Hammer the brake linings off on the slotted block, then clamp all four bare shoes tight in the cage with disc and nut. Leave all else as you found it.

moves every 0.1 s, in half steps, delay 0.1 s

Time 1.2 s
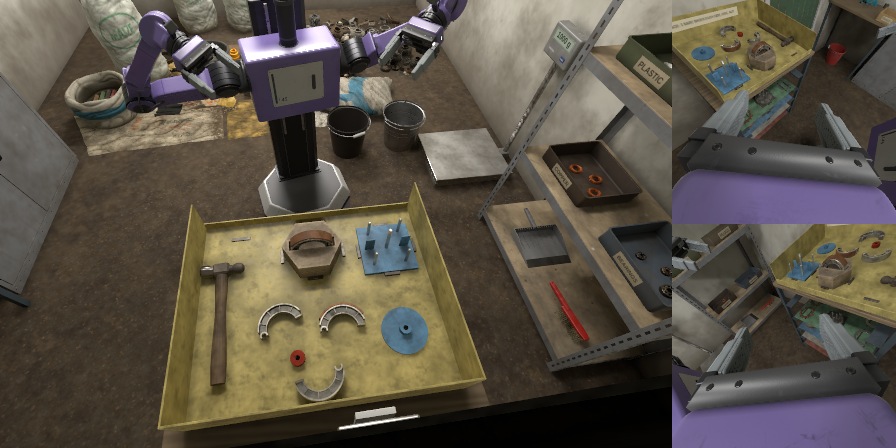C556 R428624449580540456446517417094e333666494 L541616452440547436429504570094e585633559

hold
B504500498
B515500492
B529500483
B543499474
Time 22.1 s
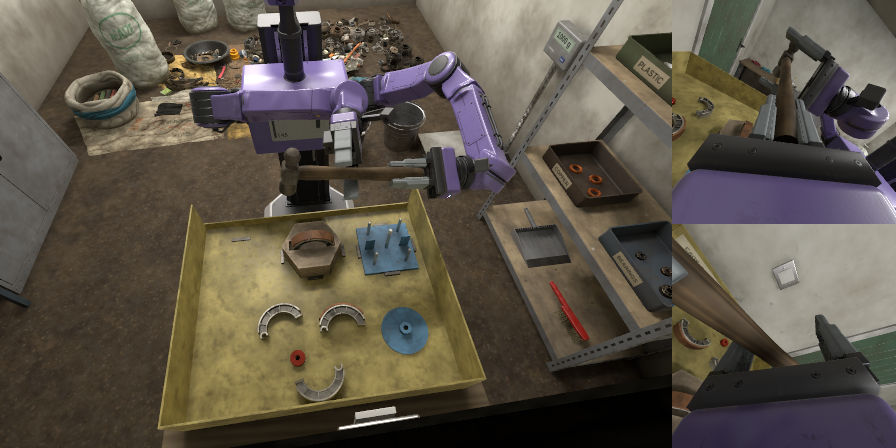C556 R507620346500502400482402498083e425625415 L529628360401504485485459590025e573618451

R501774503e503596454 L493710502510502429500
R498524506e498508495 L501508509500504500500
R498292512e491424535 L512324518494506536500
R495194530e491392557 L509216531495504528500
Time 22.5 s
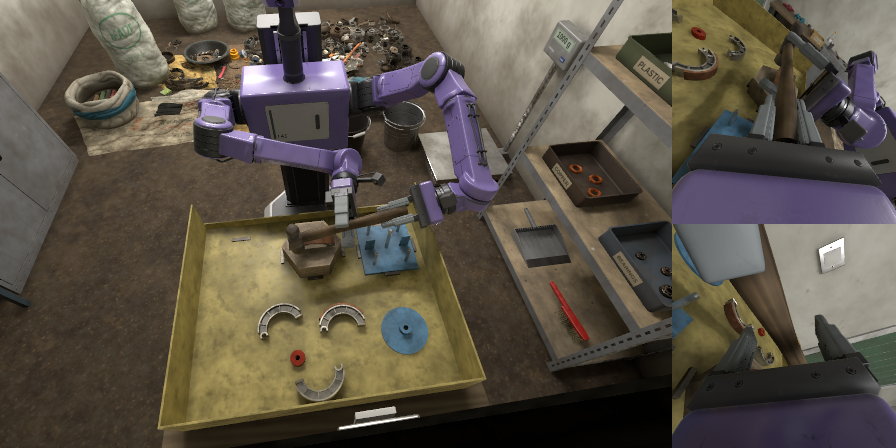C556 R507639345500503400481402497084e424630411 L528642358403520484477459588025e571617450

R490240541e500414554 L500234545497504501500
R485340528e499450536 L491336533
hold
L505486498
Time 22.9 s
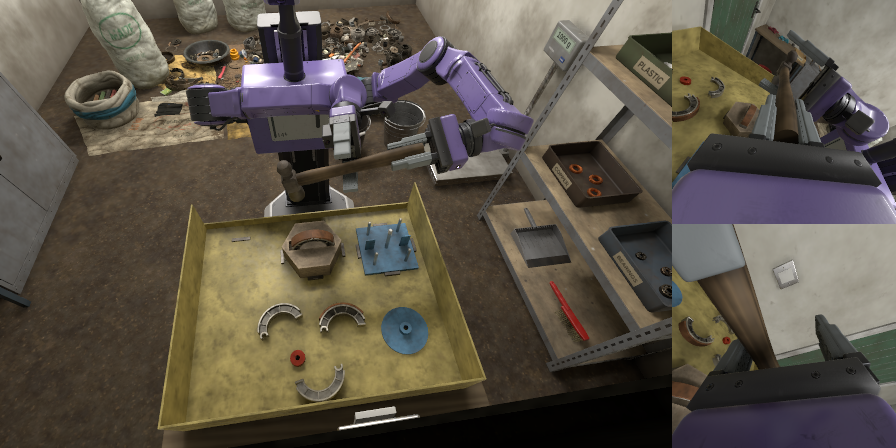C556 R506606351501503400481402497083e425619418 L527608364403520485478460589025e568611454

hold
hold
R492492503
hold
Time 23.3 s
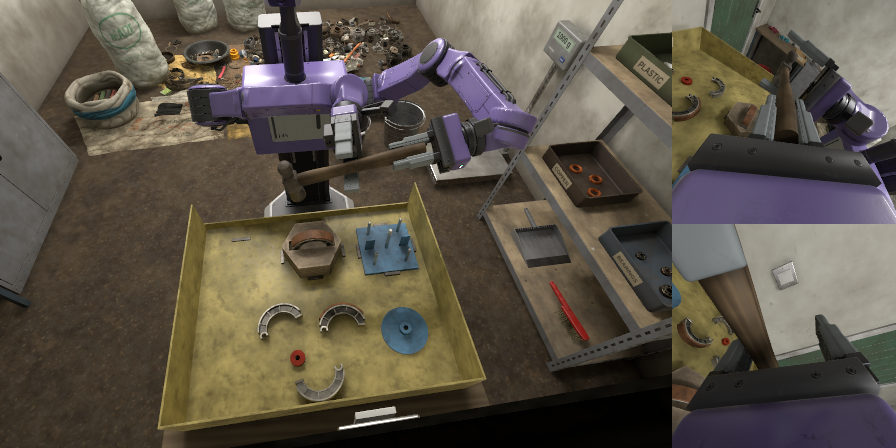C556 R507605351501503400481402497083e425619418 L527608364403520485478460589025e567611454

hold
R495472492 L511492494494502528500
R490444487 L515484489485502550500
R496422483e517488517 L517480483479502571500
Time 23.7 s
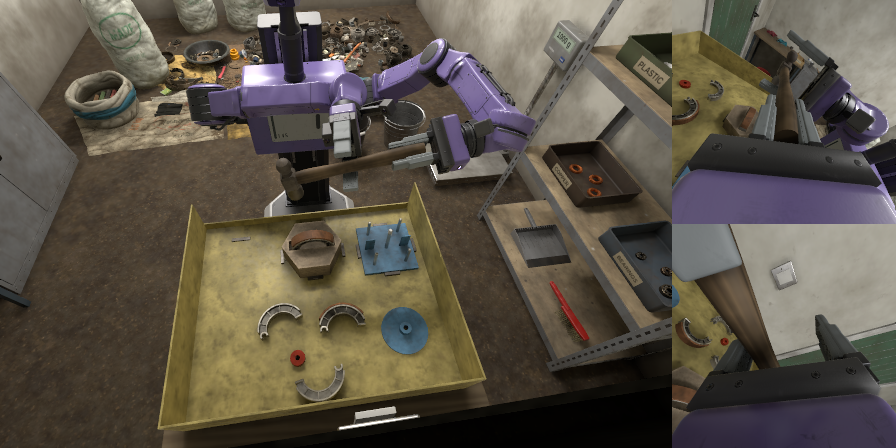C556 R506602349500503400481402497084e425618419 L528606363401507486484461591025e570614453

R505440483 L520498482482500564500
R506552485e498520484 L518576486491498518500
R503680493e471550454 L514662492503498465500e502506494
R497796497e464588432 L504738495512498421500e477484493
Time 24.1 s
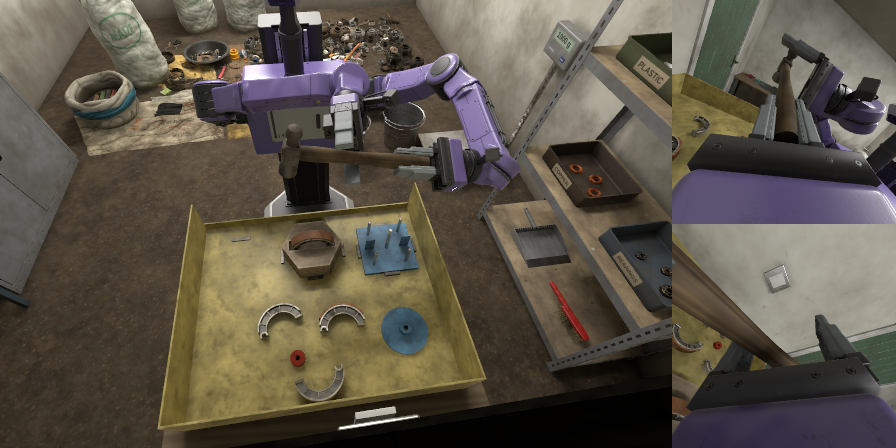C556 R507607347500502400482402498083e426621418 L530616360402489486491465593025e575620451

R496860499e488620431 L491782496516500399500e448470480
R497768503e503596454 L493706502511500427500e456478481
R500520504e499506497 L504512506500502500500e503506497
R501284503e494422538 L516338508493502557500e537522515
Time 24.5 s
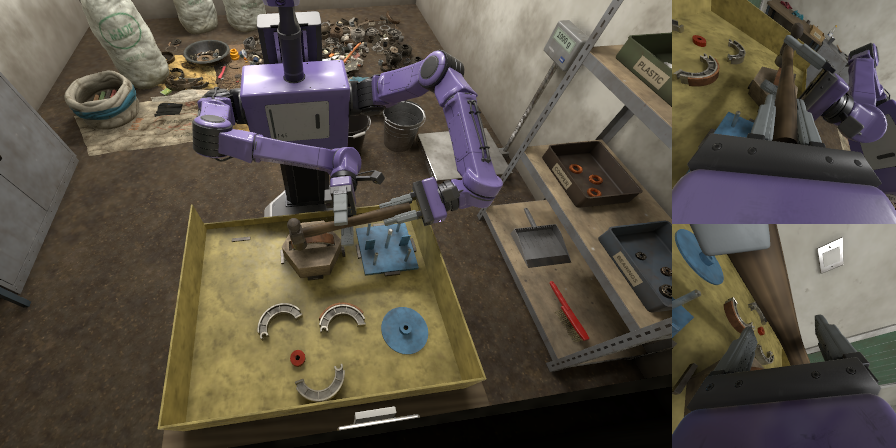C556 R507651346501502400482402498082e424635409 L529650359405528485475466591026e570617449

R502164505e506388562 L513240510486504587500e543526517
R499168513e532402573 L506236513484504590500e531522510
R495338507e516454536 L502382507494504543500e514512503
R500566500e487518484 L503556499505500481500e498500499
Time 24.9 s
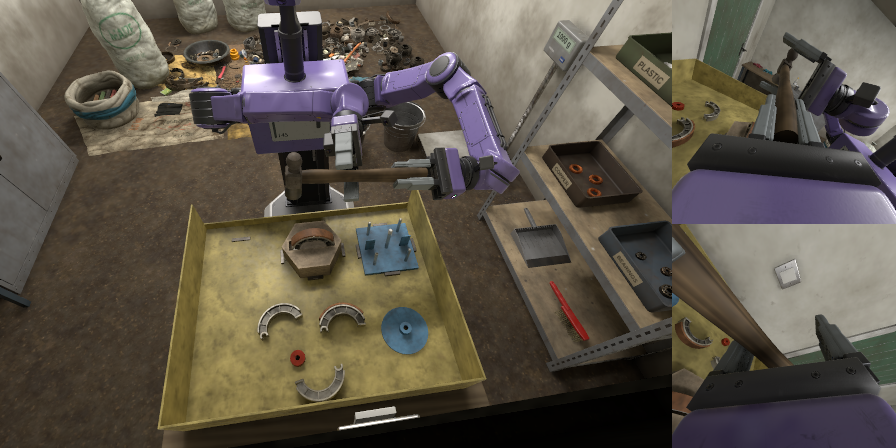C556 R507600347500503400482402498082e427619420 L530611361403482487493466594025e575620451

R504766495e471578442 L505702493513498428500e479486494
R505862493e486618430 L495776492516498403500e452472481
R501796503e505606448 L492726499513502422500
R497552507e499518491 L499532508502504490500
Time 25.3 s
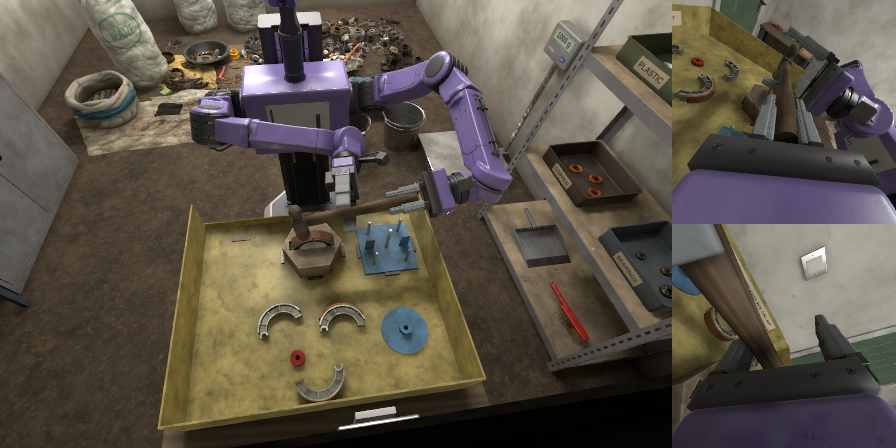C556 R507649346500502400482402498082e424635410 L529649359405528485476466591026e569617449

R498306506e493430534 L512352509491502550500
R502172507e502390561 L513246510484504584500
R501164513e532400573 L508230514483504592500
R498318506e521450540 L502364507494504549500
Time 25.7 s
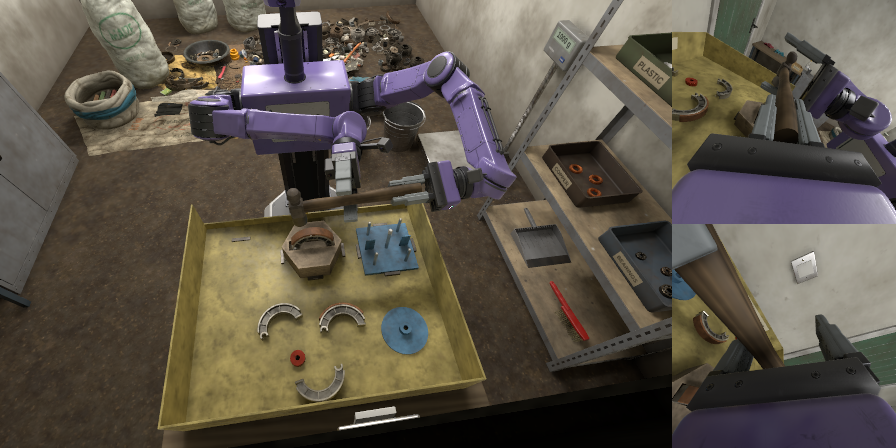C556 R507610347500503400482402497083e426621417 L531618360402491485489466593025e575620451

R500546500e491512490 L502538501504502489500
R503750497e472570446 L504688495513500434500
R505856493e484614430 L497770492515500405500
R502816501e504610446 L492736499513502417500
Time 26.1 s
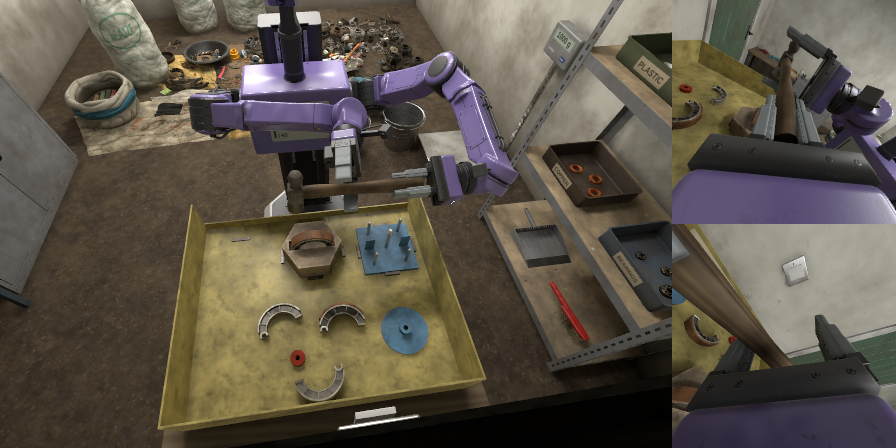C556 R508633346500502400482402498083e424628412 L530638359403516484479465591025e572617451

R498580506e499530485 L497552507502504484500
R498330506e493440529 L510366508492502548500
R500178506e501392558 L512250509484504584500
R501160513e529398574 L508224514481504598500
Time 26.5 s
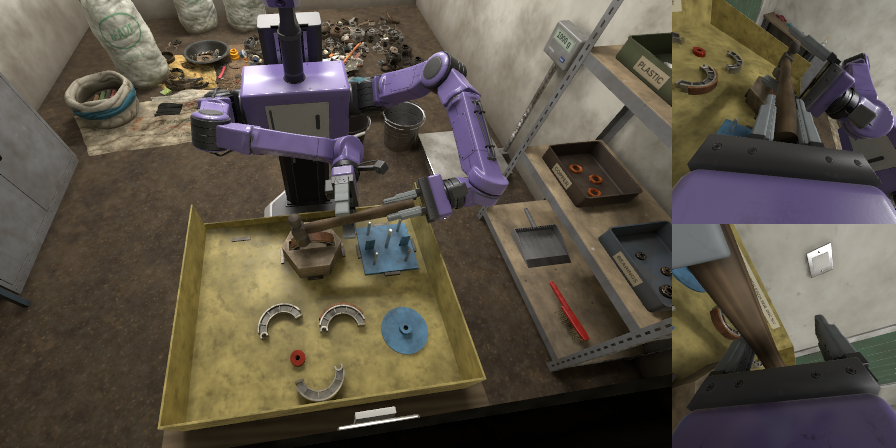C556 R508627346500503400482402497084e424626414 L530631359402508484482465592025e573618451

R497294507e520442547 L505346510490504558500
R500518500499498497500e493504495 L504518501503502497500
R503722497e472562450 L507666494512498442500
R503840493e479606432 L497756490515498411500
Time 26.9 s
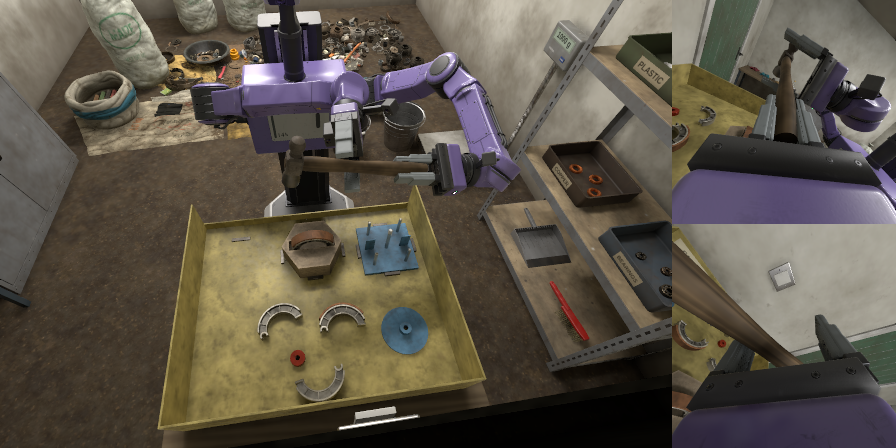C556 R507615347500502400482402498083e425623416 L531623361401497485487465593025e575619451

R501844498e504620439 L491760496514500409500
R498632506e502546477 L495596507505504465500
R498372506e496454522 L510398506494502536500
R502194505e498394555 L515268510488504575500
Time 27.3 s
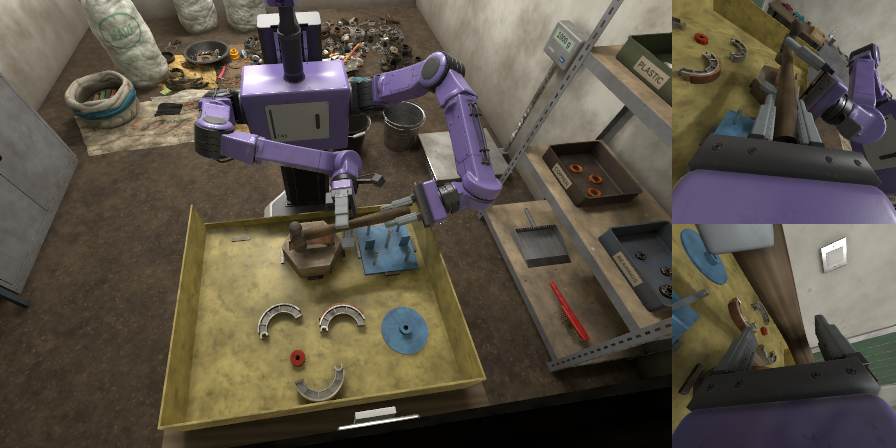C556 R507644345500502400481402498082e424632411 L530646359404524485477465591025e571617450

R502156511e524394571 L508222512483504594500
R495252507e526432555 L502314511490504569500
R499472502e502492507 L501482503500502511500
R501680496e477550459 L506638496509498454500
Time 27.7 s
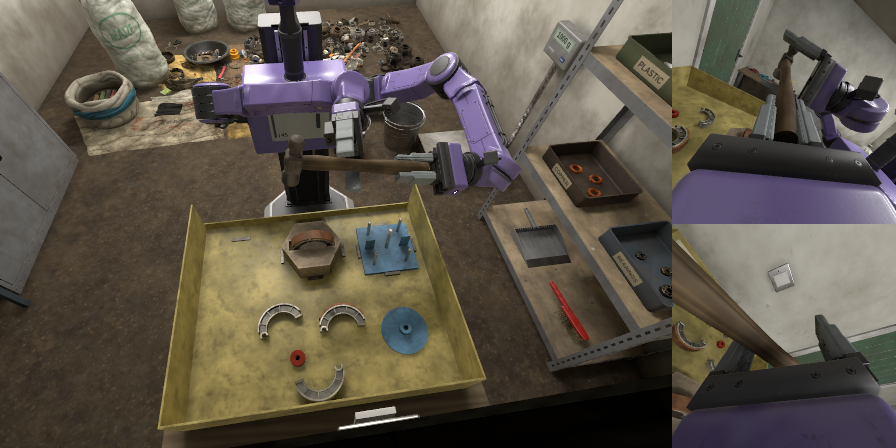C556 R507602347500503400482402497083e427619419 L531612361402484487493466594025e575620451

R504820495e477596433 L500744494514498415500
R501864498e502626434 L491778496516500403500
R498682506e503564469 L494636504508502452500
R496416505e495470513 L509432505496502522500
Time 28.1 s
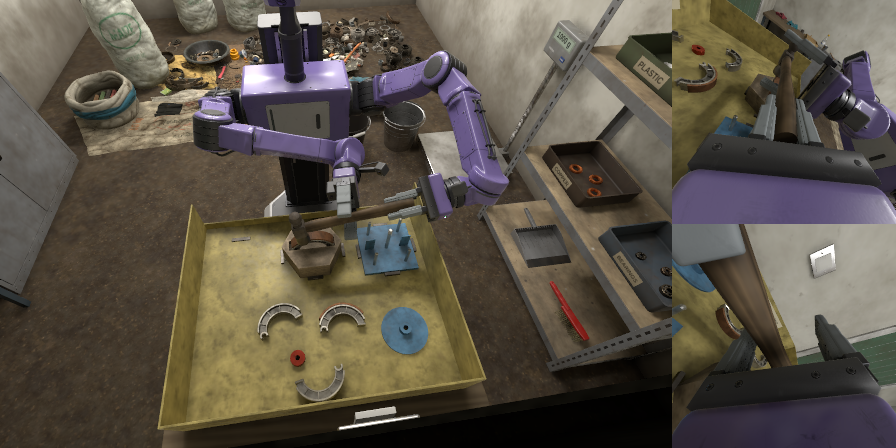C556 R508654346501502400482402498082e425636409 L529652359405529485475466591027e570617449

R500214504e496400550 L516284508488504568500
R502156511e518392569 L510226513485504589500
R496216509e529422563 L504286512488504575500
R497426503e507480516 L499450502499502519500
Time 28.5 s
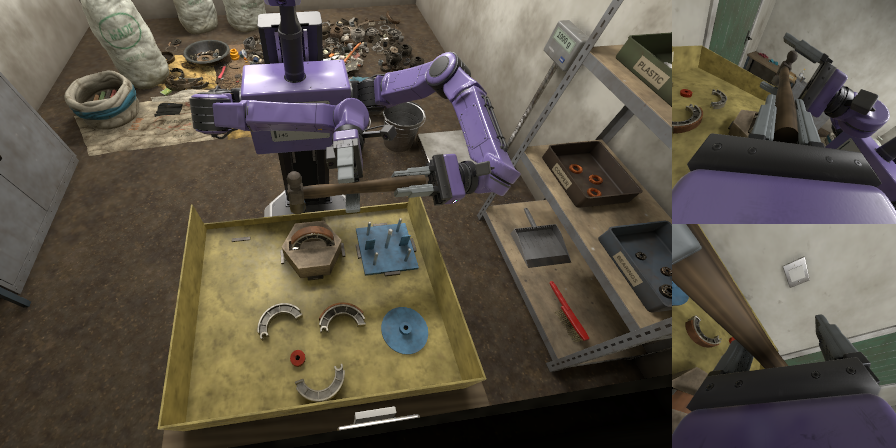C556 R508604347500502400482402498083e427620419 L531614361402486486491466594025e576620452

R501640498e481538467 L503612497508500462500
R504802495e473588436 L501734492515498418500
R501872496e498624433 L491784495515498401500
R500730504e504580461 L493672502508502441500
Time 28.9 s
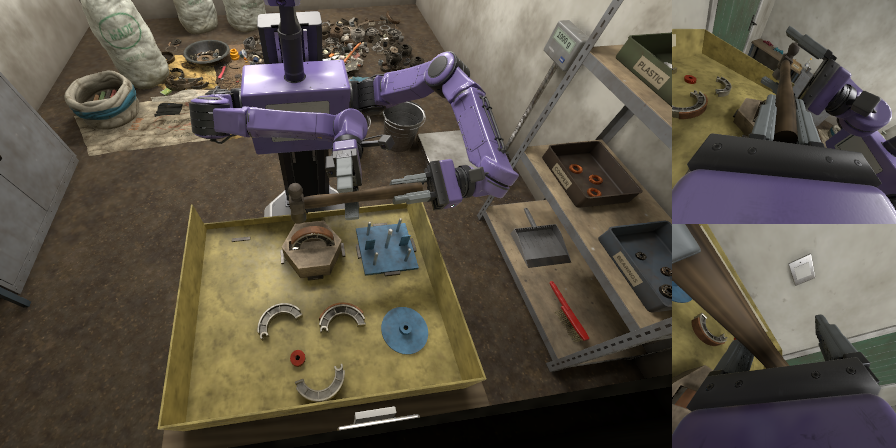C556 R508640346500502400482402498083e425631411 L531643359404523485477466591025e571617450

R497468507e498488506 L503466508497504514500
R496256516e488412542 L508286518493504545500
R489192534e488394558 L501204535495502528500
R482256540e494420549 L490254543499504504500
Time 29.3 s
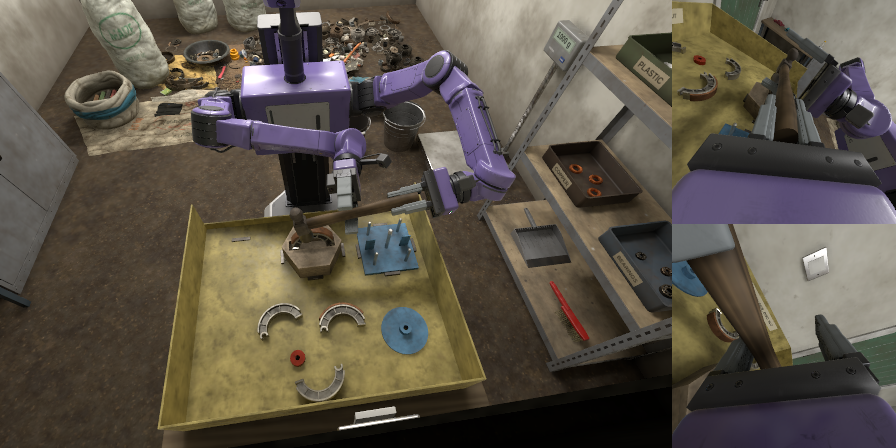C556 R508622348501503400482402497083e424624415 L532625361402516486481465592025e572616452

R482364523e497458529 L486354525501500492500
hold
hold
L509498499
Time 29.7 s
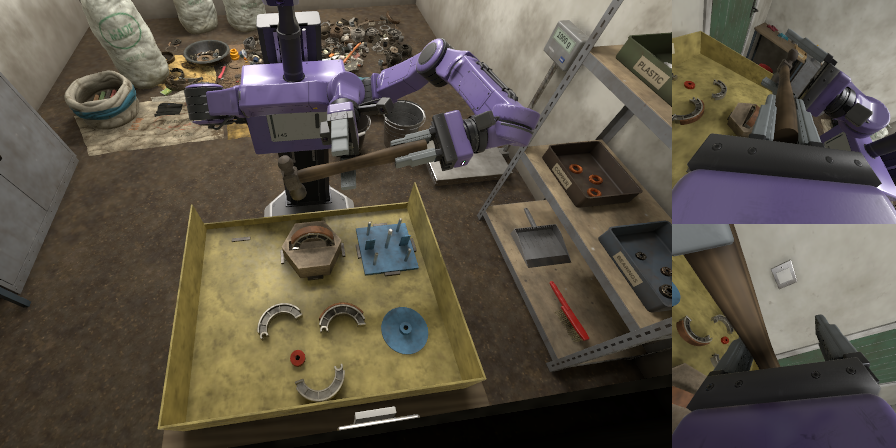C556 R506606350501503400481402497083e424619419 L529608364403521486479465592025e568612453

hold
R490506509 L498504510
R487528512 L498526512501500503500
R490558520 L503556520505498504500
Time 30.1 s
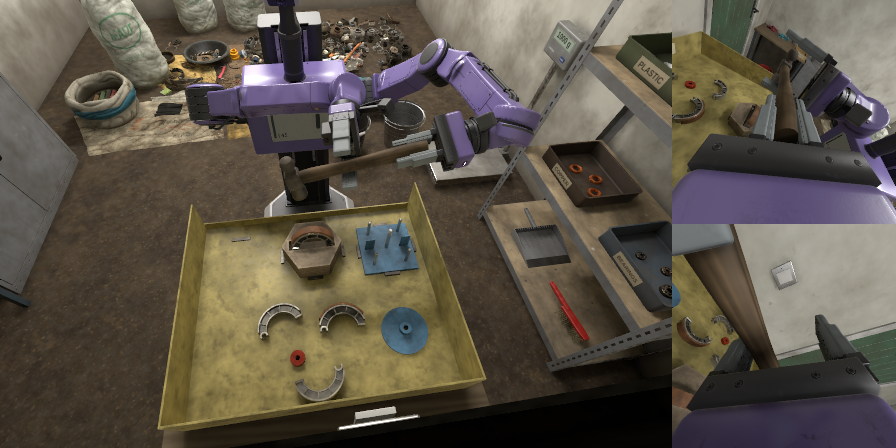C556 R506607352501502400481402498083e423619418 L529609365403521486480465592025e568612454

R494580532e481516484 L507578533507498505500
R497592542e488520482 L509592544507498503500
R500598545e494524483 L507596548507500503500
R499592536e499522485 L506592539507500503500e521500534
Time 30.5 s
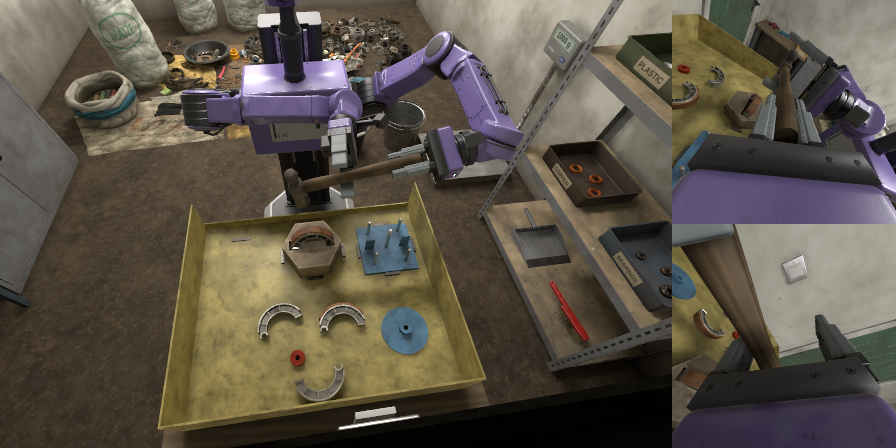C556 R506622358501502400481402498083e421622416 L530624371403520485478462590025e573610462

R499586523e503522486 L504584527
R498576512e504520489 L504576517
R497574503e504522489 L502572507
R498560495e504520489 L503560499
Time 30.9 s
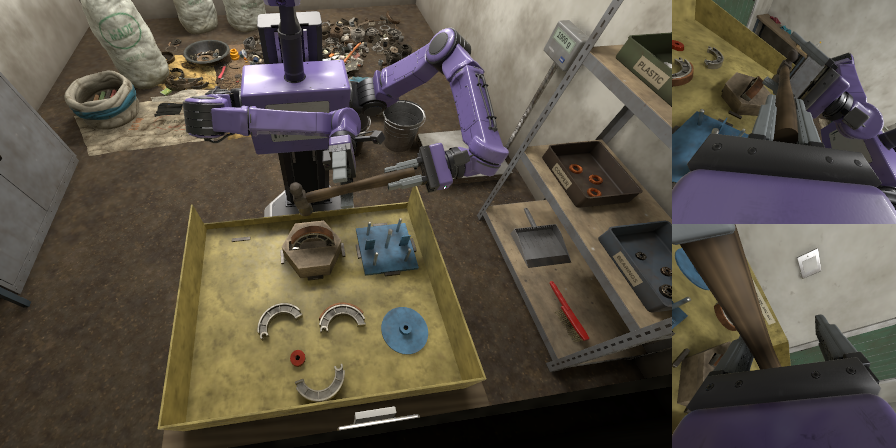C556 R506636361501502400481402497083e422626413 L530638374403520485478460589025e575611464

R499542485e504518491 L504542489
R501522477 L505522481
R501508470 L506508474
R501496470 L506496474
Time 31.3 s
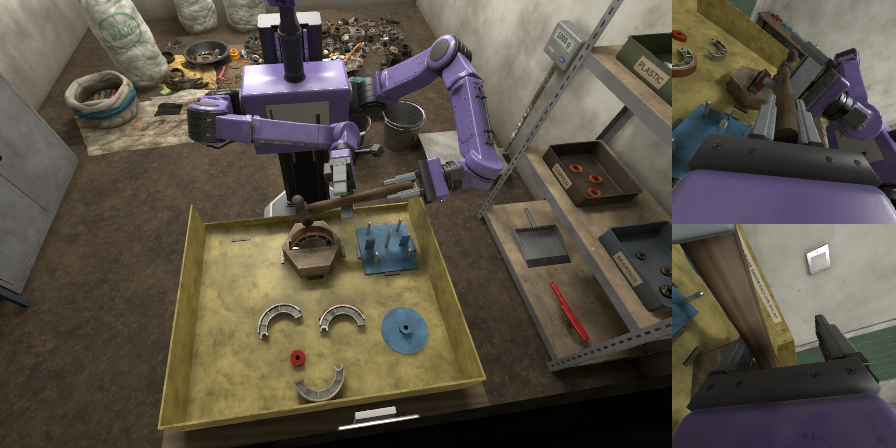C556 R506642358501503400481402497083e423628412 L531644371403520486478460589025e575614460

R501486475 L504486480
R499468487 L504468491
R496450499e493486506 L501450503
R494434504e491482507 L499434508
